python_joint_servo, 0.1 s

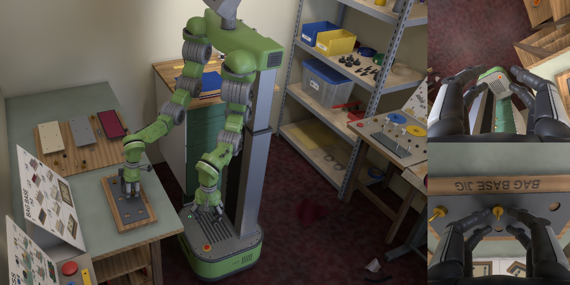R joints -40 28 26 47 136 115 91, 544 151 864, 17 0 -99, 0 100 0, 27, tips 18 -22 147, 18 22 147, -18 21 146, -18 -21 146. L joints 48 -29 85 61 111 159 -149, 326 472 944, 0 0 -100, 85 -52 0, 40, tips 18 28 147, 18 -28 146, -18 -28 146, -18 28 146. Torso joints 716. Base. Camera 763 1345 2031, -37 -71 -60, -90 43 4
right.servo_j([-0.690, 0.496, 0.458, 0.822, 2.368, 2.010, 1.580])
right.gripper.move(0.027)
right.move_thumb(0.018, -0.022, 0.147)
right.move_index(0.018, 0.022, 0.147)
right.move_middle(-0.018, 0.021, 0.146)
right.move_ring(-0.018, -0.021, 0.146)
left.servo_j([0.845, -0.511, 1.486, 1.066, 1.931, 2.774, -2.609])
left.gripper.move(0.040)
left.move_thumb(0.018, 0.028, 0.147)
left.move_index(0.018, -0.028, 0.146)
left.move_middle(-0.018, -0.028, 0.146)
left.move_ring(-0.018, 0.028, 0.146)
torso.move(0.716)
base.move(0.000, 0.000, 0.000)

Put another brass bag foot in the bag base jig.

right.servo_j([-0.690, 0.496, 0.468, 0.823, 2.359, 2.026, 1.570])
right.gripper.move(0.028)
right.move_thumb(0.018, -0.021, 0.147)
right.move_middle(-0.018, 0.022, 0.146)
right.move_ring(-0.018, -0.022, 0.146)
